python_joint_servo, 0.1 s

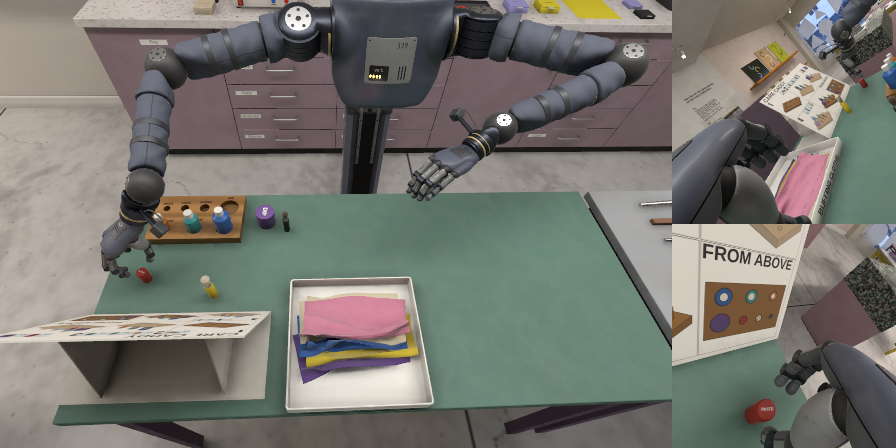R joints 60 77 -75 80 49 -59 74, 525 -626 71, 0 0 -100, 56 -83 0, 42, tips 15 18 124, 24 75 125, 6 75 125, -10 40 66, -22 39 60. L joints 97 61 -116 135 3 -15 78, 430 53 205, 30 -46 -84, -41 73 -54, 65, tips 15 -7 124, 21 -87 126, 4 -87 125, -12 -88 121, -27 -89 109. Torso joints 744. Base. Camera 978 -198 826, -59 6 -80, 6 100 3
right.servo_j([1.048, 1.337, -1.314, 1.390, 0.859, -1.031, 1.283])
right.gripper.move(0.042)
right.move_thumb(0.015, 0.018, 0.124)
right.move_index(0.024, 0.075, 0.125)
right.move_middle(0.006, 0.075, 0.125)
right.move_ring(-0.010, 0.040, 0.066)
right.move_little(-0.022, 0.039, 0.060)
left.servo_j([1.687, 1.067, -2.029, 2.351, 0.054, -0.268, 1.359])
left.gripper.move(0.065)
left.move_thumb(0.015, -0.007, 0.124)
left.move_index(0.021, -0.087, 0.126)
left.move_middle(0.004, -0.087, 0.125)
left.move_ring(-0.012, -0.088, 0.121)
left.move_little(-0.027, -0.089, 0.109)
torso.move(0.744)
base.move(0.000, 0.000, 0.000)

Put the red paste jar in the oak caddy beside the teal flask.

right.servo_j([1.035, 1.329, -1.318, 1.379, 0.852, -1.016, 1.292])
right.move_little(-0.021, 0.039, 0.059)
left.move_little(-0.027, -0.090, 0.109)
